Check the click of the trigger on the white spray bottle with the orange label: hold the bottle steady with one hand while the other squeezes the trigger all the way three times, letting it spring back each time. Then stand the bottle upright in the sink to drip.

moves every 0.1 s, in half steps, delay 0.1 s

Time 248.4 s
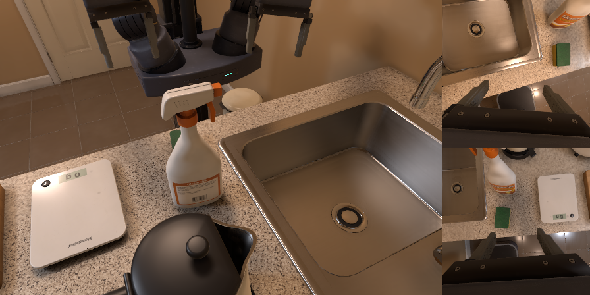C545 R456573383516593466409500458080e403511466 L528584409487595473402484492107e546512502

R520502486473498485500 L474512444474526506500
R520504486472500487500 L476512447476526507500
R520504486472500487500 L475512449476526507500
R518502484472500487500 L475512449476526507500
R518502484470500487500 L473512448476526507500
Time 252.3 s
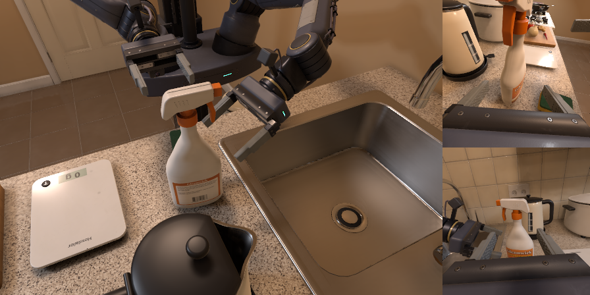C545 R475576367544512411410500456080e384531441 L496601352427547450444500583107e557564454

L445536462
L454530470
L466522478
L477514486
L489506493
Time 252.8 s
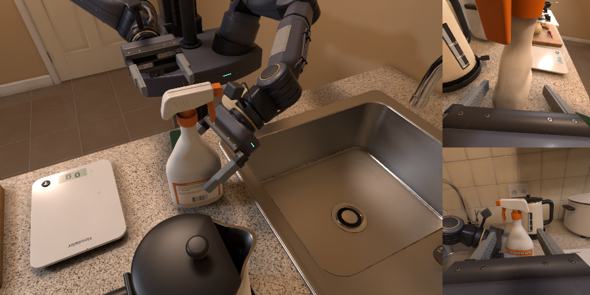C545 R475576367544512411410500456080e384531441 L484609343427547451444500583107e546572447

L498500500
hold
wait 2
L501498504500500500460
L501498504500500500460
L501498502500500500460
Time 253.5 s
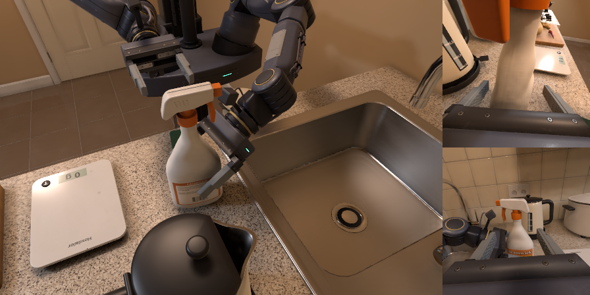C545 R475576367544512411410500456080e384531441 L483610342427547450444500583107e544573446

L501498502500500500460
L499498504500500500460
L499498504500500500460
L499498504500500500460
L499498504498500500460
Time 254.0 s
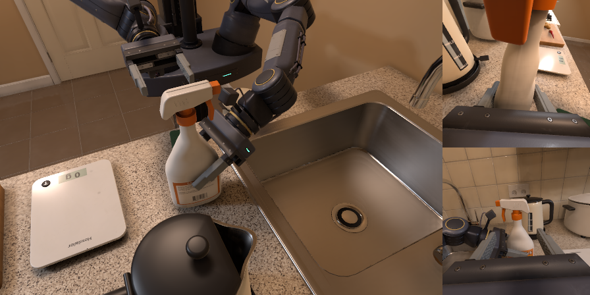C545 R475576367544512411410500456080e384531441 L483610342427547451444500583060e543573446

L501498502498500500490
L501498502500500500490
L501498502500500500490
hold
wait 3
R513500487
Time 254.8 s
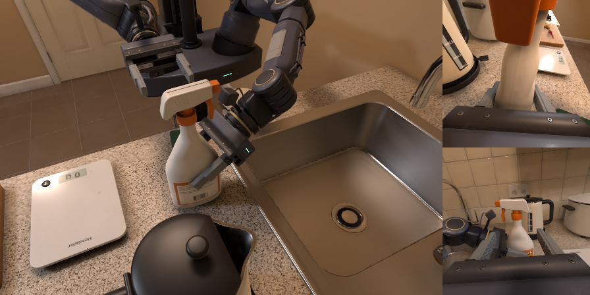C545 R475576367544512411410500456080e384531441 L483610342427547451444500583060e543573446

R528502468500502500500
R540506452500504500500
R546506447
R543508442500502500500
R536506443
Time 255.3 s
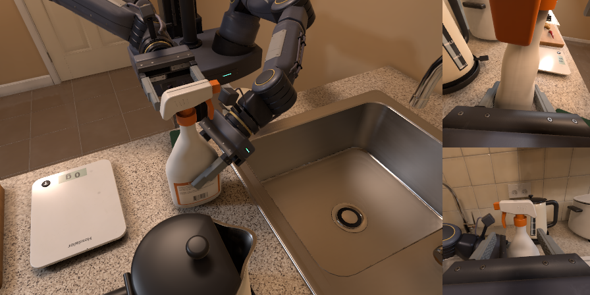C545 R484578356542512410409500458080e389538429 L483610342427547451444500583060e544573446

R529506449
R521504456
R516502469
R511500480
R506498491
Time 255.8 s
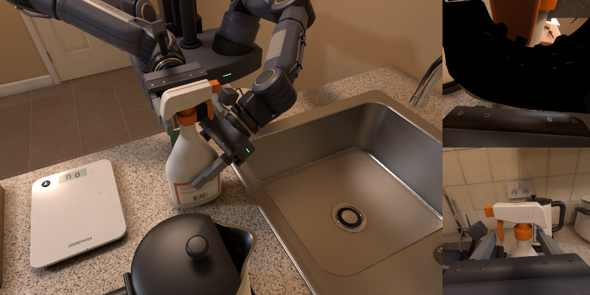C545 R490580343542512410409500458080e395545420 L483610342427547451444500583060e544573446

hold
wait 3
R501498502500500500460
hold
hold
hold
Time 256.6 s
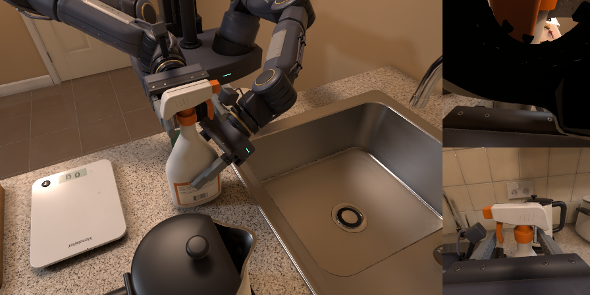C545 R490580342542513410409500458065e396546419 L483610342427547451444500583060e544573446

hold
hold
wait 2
R501498502500500500500
hold
hold
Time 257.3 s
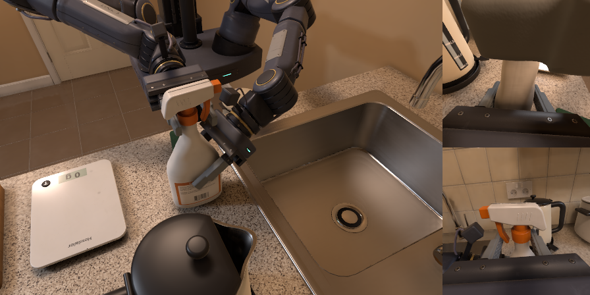C545 R490580342541513410409499458051e396546419 L483610342427547451444499583060e544573446

hold
R501498502500500500500
hold
hold
hold
hold
R501498504500500500527
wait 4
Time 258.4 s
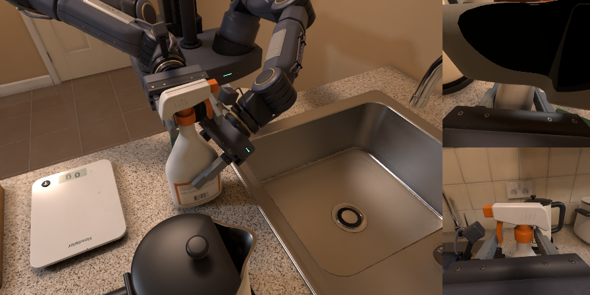C545 R490580342541513410409498458077e396546419 L483610342427547451444500583060e544573446

hold
hold
hold
R501498502500500500462
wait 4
R498498501
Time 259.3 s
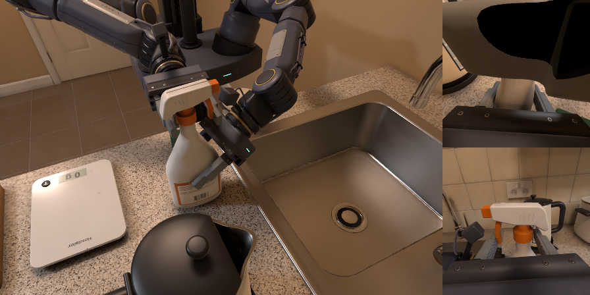C545 R490580342541513410409499458062e396546419 L483610342427547450444500583060e544573446

hold
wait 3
R503496505500500498527
hold
hold
hold
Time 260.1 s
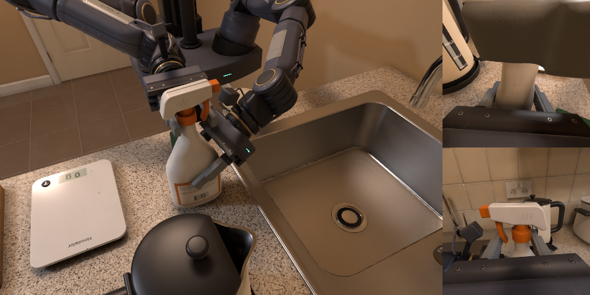C545 R490580342541513410409499458069e396545419 L483610342427547451444500583060e544573446

hold
hold
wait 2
R500498502500500500462
hold
hold
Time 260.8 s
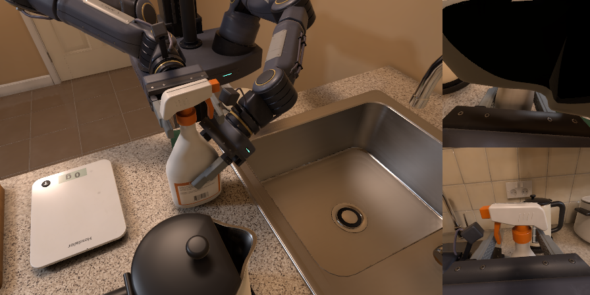C545 R489580342541513410409499459078e396546419 L483610342427547451444499583060e544573446

hold
hold
hold
hold
hold
